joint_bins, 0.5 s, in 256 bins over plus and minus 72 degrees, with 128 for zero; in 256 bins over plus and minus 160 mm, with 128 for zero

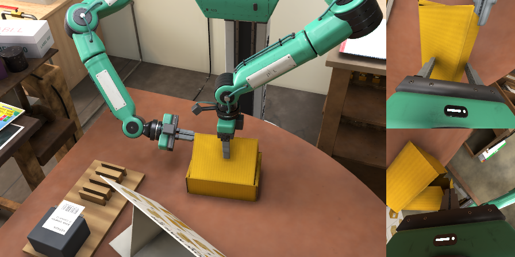R joints 77 30 -129 80 -156 -51 68, 540 -31 125, -17 97 -19, -86 -6 50, 2. L joints 95 19 -124 97 88 -57 -8, 565 74 136, 5 2 -100, -100 -8 -5, 77. Torso joints 705. Base. Camera 1429 283 1011, -70 -26 -67, -29 96 -7

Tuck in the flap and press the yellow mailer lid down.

128 128 128 128 128 128 128 34 128 128 128 128 128 128 128 178 128 128 128 128
